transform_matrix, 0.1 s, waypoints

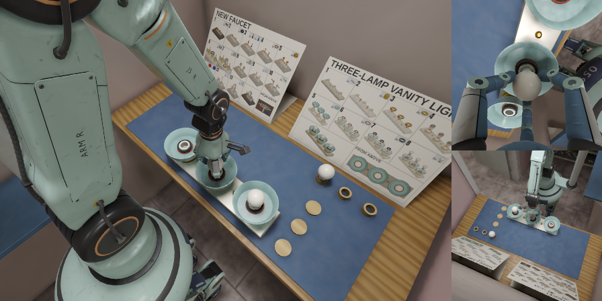R 270 17 139, -1 0 -100, -99 15 1, 42, tips 0 -29 145, 25 15 146, -25 15 146. Base. Camera 42 -279 743, 39 42 -82, 69 -72 -4
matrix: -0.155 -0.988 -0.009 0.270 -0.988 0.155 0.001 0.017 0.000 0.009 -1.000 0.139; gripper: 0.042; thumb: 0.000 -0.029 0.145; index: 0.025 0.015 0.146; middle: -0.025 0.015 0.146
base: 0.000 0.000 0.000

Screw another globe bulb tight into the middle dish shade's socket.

matrix: -0.539 -0.843 -0.007 0.271 -0.843 0.539 0.004 0.017 0.001 0.008 -1.000 0.139; gripper: 0.027; thumb: 0.000 -0.017 0.141; index: 0.008 0.006 0.139; middle: -0.008 0.005 0.139
